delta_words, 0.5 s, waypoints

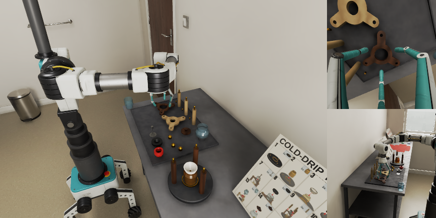R -37 677 1046, 0 100 0, -77 0 64, 93, tips 0 -53 199, 46 26 199, -46 26 200. Base. Camera 1497, -3 57 82, 100 5 0

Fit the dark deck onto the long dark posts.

R right 1 down 30 near 1 open 1t500500500i500500500m500500500
